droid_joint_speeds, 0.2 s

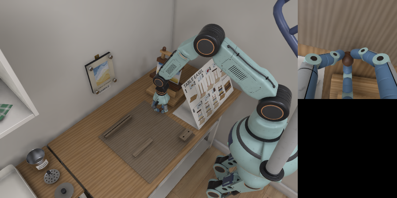R joints 4 45 100 1 29 29, 501 -33 829, 0 0 -100, 84 -54 0, 16, tips 0 -14 145, 14 7 145, -15 9 146. Torso joints 308. Base. Camera 185 776 1862, 30 -61 -73, -91 -42 -2

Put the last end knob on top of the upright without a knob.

[0.02, -0.36, 0.12, 0.01, 0.19, -0.02, 0.99, 0.000, 0.000, 0.000, 0.000, 0.000, 0.000, 0.000, 0.000, 0.000, 0.000, 0.000, 0.000, 0.00]
